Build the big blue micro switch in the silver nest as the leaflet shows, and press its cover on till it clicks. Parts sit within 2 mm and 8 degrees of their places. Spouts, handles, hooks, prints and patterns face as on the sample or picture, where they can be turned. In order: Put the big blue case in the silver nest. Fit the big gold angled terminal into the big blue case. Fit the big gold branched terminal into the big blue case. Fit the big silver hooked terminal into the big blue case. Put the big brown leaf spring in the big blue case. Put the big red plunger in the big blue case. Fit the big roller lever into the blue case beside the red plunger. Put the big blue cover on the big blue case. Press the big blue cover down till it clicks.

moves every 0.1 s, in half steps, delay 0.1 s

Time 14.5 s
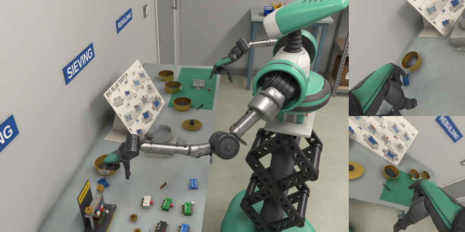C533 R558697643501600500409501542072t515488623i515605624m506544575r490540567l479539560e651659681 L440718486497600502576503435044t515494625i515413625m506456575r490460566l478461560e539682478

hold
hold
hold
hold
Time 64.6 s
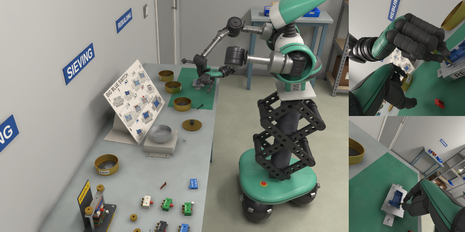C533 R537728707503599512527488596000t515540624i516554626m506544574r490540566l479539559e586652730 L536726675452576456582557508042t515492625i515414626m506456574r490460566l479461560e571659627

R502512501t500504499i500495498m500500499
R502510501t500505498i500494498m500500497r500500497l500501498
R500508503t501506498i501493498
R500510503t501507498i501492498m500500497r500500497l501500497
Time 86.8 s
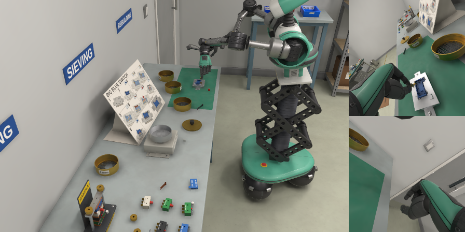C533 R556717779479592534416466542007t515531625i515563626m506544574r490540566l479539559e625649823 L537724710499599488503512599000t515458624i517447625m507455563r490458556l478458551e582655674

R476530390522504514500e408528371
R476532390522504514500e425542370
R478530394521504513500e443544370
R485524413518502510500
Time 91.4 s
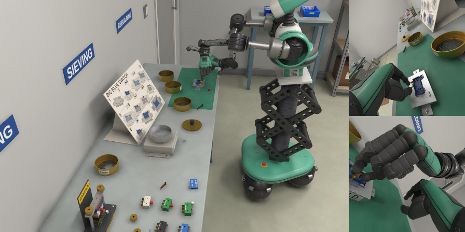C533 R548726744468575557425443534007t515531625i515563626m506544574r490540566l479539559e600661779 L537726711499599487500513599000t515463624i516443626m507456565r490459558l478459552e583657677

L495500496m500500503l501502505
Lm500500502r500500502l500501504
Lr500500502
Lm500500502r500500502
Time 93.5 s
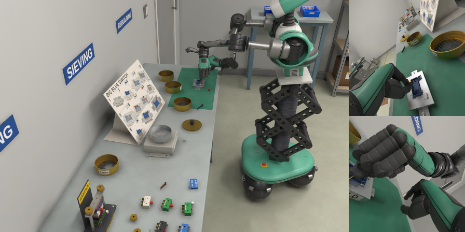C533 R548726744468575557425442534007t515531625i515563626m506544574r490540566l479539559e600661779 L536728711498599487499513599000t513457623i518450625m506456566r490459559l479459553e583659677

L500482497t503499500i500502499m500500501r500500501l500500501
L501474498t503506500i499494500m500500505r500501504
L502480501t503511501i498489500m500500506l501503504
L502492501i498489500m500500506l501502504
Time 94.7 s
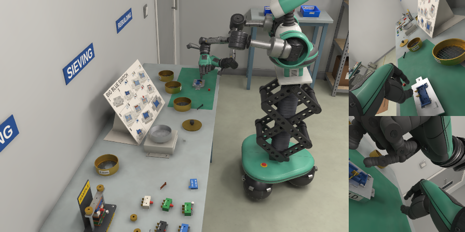C533 R548726744468575557425443534007t515531625i515563626m506544574r490540566l479539559e600661779 L536720704497599488511512599006t515468624i515438625m506456574r491460566l479461559e582650667

L507476424498560496500e524450392
L507478427498560496500
R498498499 L507484427498560496500
R485480495497500497500 L506480429497560497500
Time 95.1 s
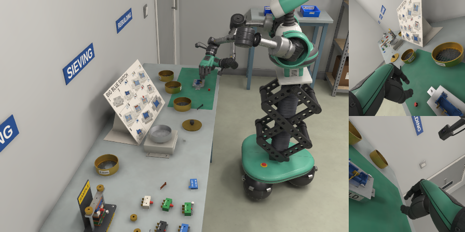C533 R548727744468575557425443534007t515531625i515563626m506544574r490540566l479539559e600661779 L537715688495599488550512586006t515468624i515438625m506456574r490460566l479461560e586640644

R471466491493496496500 L507484430497560497500e553514380
R445454484481490492500 L508484433497560497500e563542372
R422454480469484484500 L506484431497558497500e576546378
R410458478462482480500 L506484431496558499500e588558386
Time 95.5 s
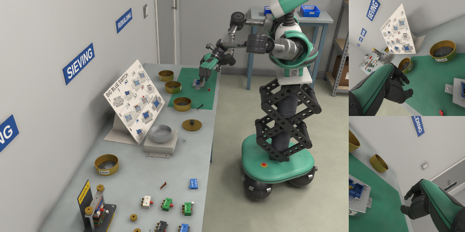C533 R542721742469580551422447535007t515531625i515563626m506544574r490540566l479539559e600657781 L538711673493599489582512556006t515468624i515438625m506456574r490460566l479461560e597642619

R409464480459480478500 L505486433497558500500
R409466477459478478500 L504488443497548500500
R413474478460478476500 L504494459497536500500
R426480484467482480500 L501496480497518500500
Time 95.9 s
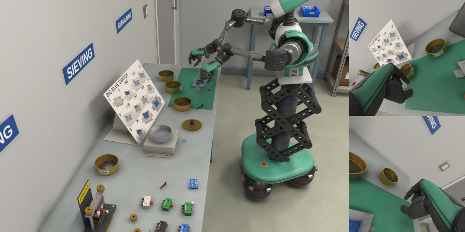C533 R523714736478595524411471535007t515531625i515563626m506544574r490540566l479539559e602655786 L539709660489599491597512519006t515468624i515438625m506456574r490460566l479461560e616653598

R447488491475486486500e495504490
R473494495485492493500e497502495 L500500500500500500500
R491496498
hold
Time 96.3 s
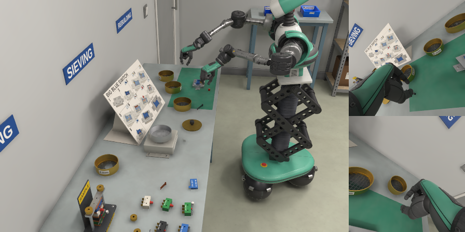C533 R512711733488599504406487530007t515531625i515563626m506544574r490540566l479539559e601657785 L539708658489599491599512511006t515468624i515438625m506456574r490460566l479461560e620656596

R500500500
hold
hold
hold
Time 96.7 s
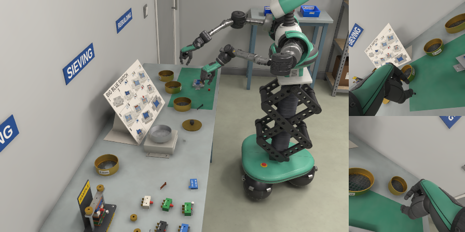C533 R512711733488599504405487530007t515531625i515563626m506544574r490540566l479539559e601657785 L539708657488599491599512511006t515468624i515438625m506456574r490460566l479461560e620656595

hold
L500498500 B501503502
B503510509
B505520519
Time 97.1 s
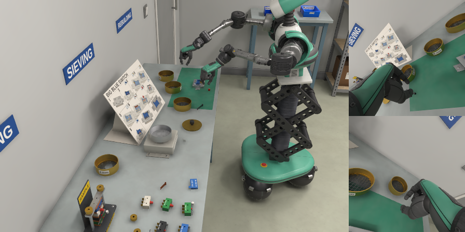C533 R512711732488599503405487530007t515531625i515563626m506544574r490540566l479539559e601657785 L539708657489599491599513512006t515468624i515438625m506456574r490460566l479461560e620656595

B508531529
B510541537
B512550545
B513557551
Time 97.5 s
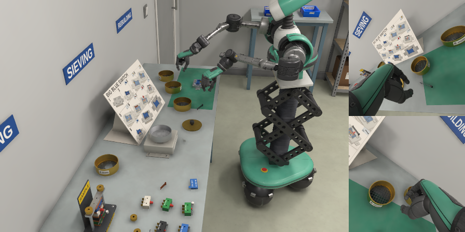C533 R505711704488599502403487521007t515531625i515563626m506544574r490540566l479539559e591657768 L539708631489599490597512520006t515468624i515438625m506456574r490460566l479461560e624655580

B515562557
B515566560
B515568562
B515568561
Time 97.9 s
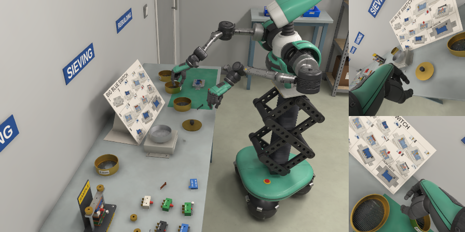C533 R499711650487599500401487505007t515531625i515563626m506544574r490540566l479539559e573657729 L544708584491599488592512536006t515468624i515438625m506456574r490460566l479461560e636656549

B515565560
B514561556
B513556551
B511549545
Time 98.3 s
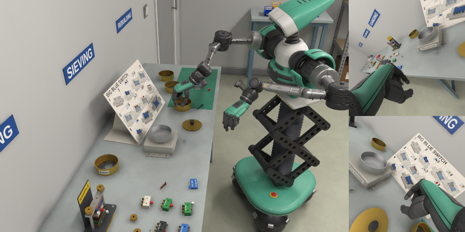C533 R502711595488599499402487488007t515531625i515563626m506544574r490540566l479539559e562657685 L558708538493599487585512551006t515468624i515438625m506456574r490460566l479461560e656656519

B510540537
B508530528
B505520518
B502509508
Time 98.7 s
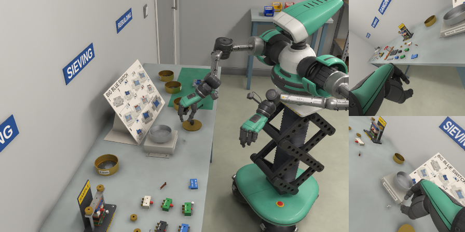C533 R509711563487599498403487478007t515531625i515563626m506544574r490540566l479539559e559657656 L571709512494599487579512560006t515468624i515438625m506456574r490460566l479461560e670656501

hold
hold
hold
hold
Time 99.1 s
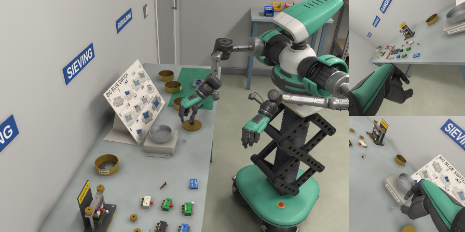C533 R509711562488599497403487477007t515531625i515563626m506544574r490540566l479539559e559657652 L571708512495599486579513560006t515468624i515438625m506456574r490460566l479461560e673656499

hold
hold
hold
hold
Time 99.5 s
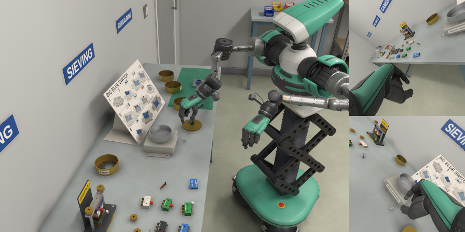C533 R509711561488599497403487477007t515531625i515563626m506544574r490540566l479539559e559657652 L571708511495599487579512560006t515468624i515438625m506456574r490460566l479461560e672656499

R499514502
R496530502
R492552503
R489560507500502500500
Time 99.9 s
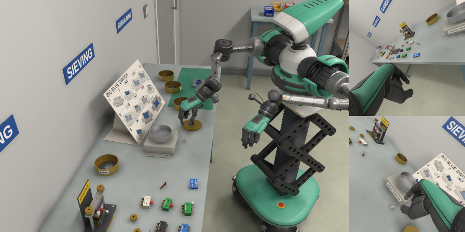C533 R509715562488599497403487477007t515531625i515563626m506544574r490540566l479539559e559659652 L571708511495599487579512560006t515468624i515438625m506456574r490460566l479461560e672656499

R492558506
R495540503
R497520503
R499506502
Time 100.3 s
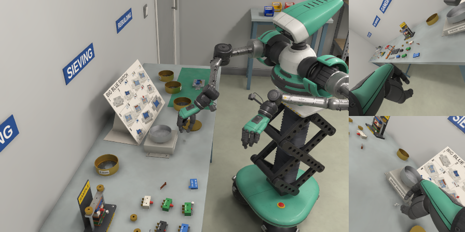C533 R507726563488599497403488478007t515531625i515563626m506544574r490540566l479539559e559665652 L571708511495599487579512560006t515468624i515438625m506456574r490460566l479461560e672656499

R500500500
hold
R500500500
R496506499
R491518498
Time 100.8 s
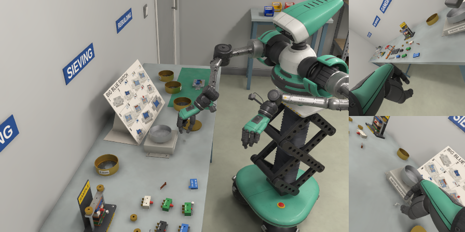C533 R507726563488599497403487478007t515531625i515563626m506544574r490540566l479539559e559665652 L571708511495599487579512560006t515468624i515438625m506456574r490460566l479461560e672656499

R491532498e505510488
R494540498
R497536497
R498528499
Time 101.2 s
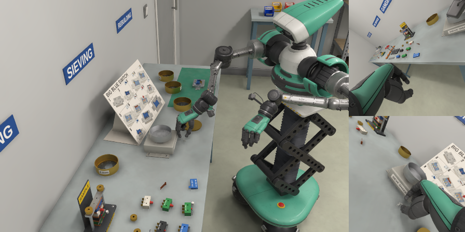C533 R505733562488599497403488478007t515531625i515563626m506544574r490540566l479539559e560668650 L571708511495599486579512560006t515468624i515438625m506456574r490460566l479461560e672655499

R499518502500500500500
R500518503
R499520502
hold
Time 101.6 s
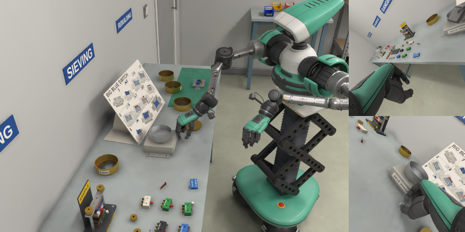C533 R505734562486599497403486478007t515531625i515563626m506544574r490540566l479539559e560669649 L572708511495599486579513560006t515468624i515438625m506456574r490460566l479461560e672655499

hold
R500500503500500497500m499500501
R500480503500500500500
R497466500
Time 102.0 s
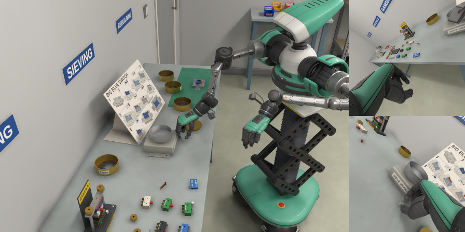C533 R505734562486599497403486478007t515531625i515563626m506544575r490540566l479539559e560669649 L572708511495599487579512560006t515468624i515438625m506456574r490460566l479461560e672655499

R500458500
R502458501
R502462501e498476506
R500478500m501500499
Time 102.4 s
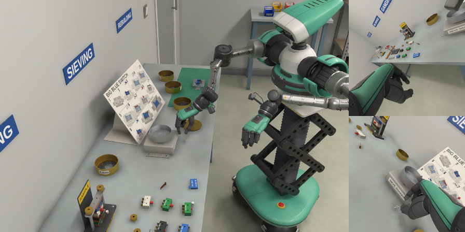C533 R505726562486599497404485478007t515531625i516563626m506544575r490540566l479539559e559666651 L572708511495599486579512560006t515468624i515438625m506456574r490460566l479461560e672655499

R500492500
hold
hold
R502508501500500497500
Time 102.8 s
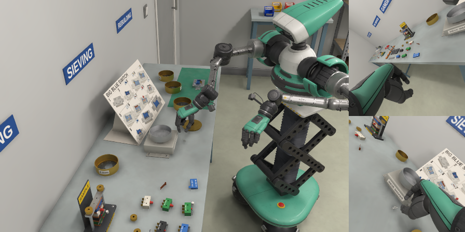C533 R505724562486599497403486478007t515531625i516563626m507544574r490540566l479539559e559664651 L571708511495599487579512560006t515468624i515438625m506456574r490460566l479461560e672656499

R500520500
R501532498500500497500
R501540498
R500534500
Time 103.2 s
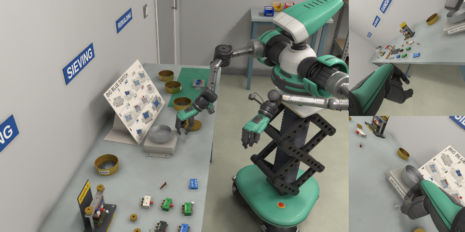C533 R505729562488599497403487478007t515531625i515563626m507544574r490540566l479539559e559666650 L571708511495599487579512560006t515468624i515438625m506456574r490460566l479461560e672656499

R502526501
R502512501
hold
hold
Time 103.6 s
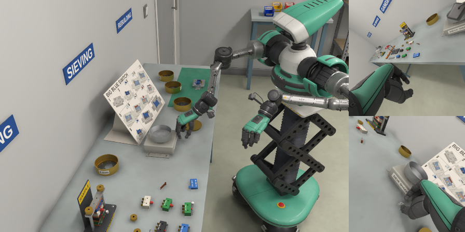C533 R505734562488599497403487478007t515531625i515563626m507544574r490540566l479539559e560669650 L571708511495599487579512560006t515468624i515438625m506456574r490460566l479461560e672656499

R500502500501502498500
R500504500
R500506500500500500500
hold
hold
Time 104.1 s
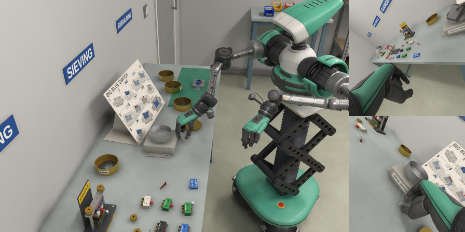C533 R505734562488599497403488479007t515531625i515563626m507544574r490540566l479539559e560669649 L571708511495599487579512560006t515468624i515438625m506456574r490460566l479461560e672656499

R500500500502498501500t500501500i500498500m499500500
R500496500507494504500
R501494498513488509500t500501500
R503494497518482513500
